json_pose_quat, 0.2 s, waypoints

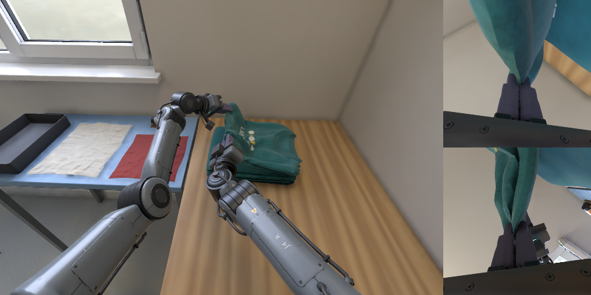R 671 331 165, 86 49 -9, -40 58 -71, 7. L 831 441 169, 85 -29 -43, -11 71 -69, 6. Base. Head 36 41. Camera 230 46 593, 61 44 -66, 58 -81 0
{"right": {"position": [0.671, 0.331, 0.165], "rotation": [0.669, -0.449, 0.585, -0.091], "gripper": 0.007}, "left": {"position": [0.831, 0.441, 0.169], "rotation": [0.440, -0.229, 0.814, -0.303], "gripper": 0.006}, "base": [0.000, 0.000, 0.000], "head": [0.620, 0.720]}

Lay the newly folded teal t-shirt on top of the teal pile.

{"right": {"position": [0.668, 0.336, 0.165], "rotation": [0.669, -0.450, 0.585, -0.089], "gripper": 0.005}, "left": {"position": [0.829, 0.446, 0.169], "rotation": [0.440, -0.229, 0.814, -0.301], "gripper": 0.004}, "head": [0.619, 0.721]}
